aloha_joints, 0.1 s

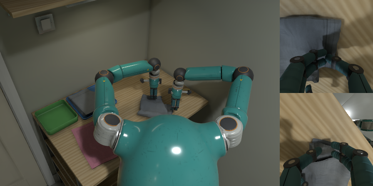R joints 118 57 -92 109 97 -73 -105, 469 -94 845, 0 3 -100, -100 -1 0, 19, tips 0 -18 145, 12 18 147, -12 18 147. L joints 108 38 -73 79 -89 85 55, 555 12 844, -1 -8 -100, 99 -16 0, 0, tips 0 6 143, 12 -7 145, -12 -6 145. Torso joints 396. Base. Camera -494 146 1820, 74 -3 -67, 0 -100 4
[1.880, 0.661, -1.281, 1.382, -1.557, 1.478, 0.959, 0.00, 0.000, 0.006, 0.143, 0.012, -0.007, 0.145, -0.012, -0.006, 0.145, 2.055, 0.991, -1.603, 1.900, 1.696, -1.270, -1.831, 0.15, 0.000, -0.018, 0.145, 0.012, 0.018, 0.147, -0.012, 0.018, 0.147, 0.396, 0.000, 0.000, 0.000]

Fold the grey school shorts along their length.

[1.879, 0.657, -1.283, 1.375, -1.561, 1.474, 0.957, 0.04, 0.000, 0.012, 0.145, 0.012, -0.011, 0.146, -0.012, -0.011, 0.147, 2.052, 0.993, -1.604, 1.899, 1.694, -1.270, -1.833, 0.16, 0.000, -0.019, 0.146, 0.012, 0.018, 0.147, -0.012, 0.018, 0.147, 0.396, 0.000, 0.000, 0.000]
